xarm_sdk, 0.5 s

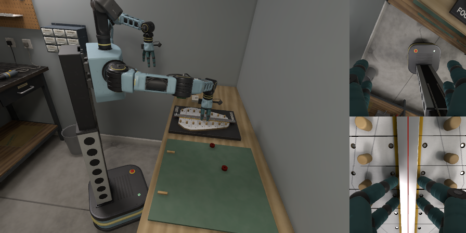R 582 -185 46, 0 0 -100, -50 -87 0, 27, tips 19 -21 131, 19 22 131, -19 22 131, -19 -21 131. L 342 229 293, 0 0 -100, 0 -100 0, 112, tips 19 66 131, 19 -66 131, -19 -66 131, -19 66 131. Base. Camera -20 -1023 678, 36 77 -54, 92 -39 5
right.set_servo_cartesian([581.6, -184.9, 46.0, -179.9, 0.3, -29.7])
right.set_gripper_position(204)
right.move_thumb(18.8, -21.2, 131.0)
right.move_index(18.6, 21.8, 130.9)
right.move_middle(-18.6, 21.6, 131.1)
right.move_ring(-18.6, -21.4, 131.1)
left.set_servo_cartesian([342.4, 228.8, 292.6, 179.9, 0.1, 0.1])
left.set_gripper_position(850)
left.move_thumb(18.6, 66.1, 131.0)
left.move_index(18.6, -66.1, 131.0)
left.move_middle(-18.6, -66.1, 131.0)
left.move_ring(-18.6, 66.2, 131.0)
base.move(0.0, 0.0, 0.0)

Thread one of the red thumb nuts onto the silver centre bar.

right.set_servo_cartesian([580.7, -185.6, 81.0, -179.9, 0.3, -30.0])
right.set_gripper_position(418)
right.move_thumb(18.8, -35.7, 131.2)
right.move_index(18.6, 35.8, 131.1)
right.move_middle(-18.6, 36.5, 131.1)
right.move_ring(-18.6, -36.2, 131.2)
left.set_servo_cartesian([342.3, 228.6, 292.7, 180.0, 0.0, 0.1])
